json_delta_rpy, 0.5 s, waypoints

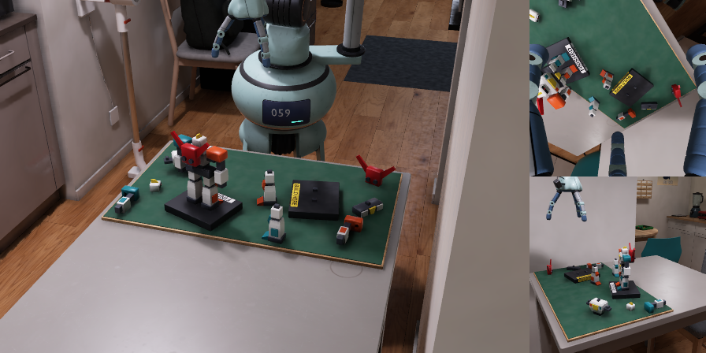R 327 -111 1100, 0 0 -100, 0 100 0, 142, tips 0 -82 147, 71 41 147, -71 41 147. Base. Camera 1801 -110 1603, -86 2 -50, 3 100 0

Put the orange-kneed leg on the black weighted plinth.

{"arm": {"position": {"x": -0.4, "y": -0.8, "z": 0.1}}, "base": {"forward": 32.1, "left": 28.1, "turn_left": 0.0}}
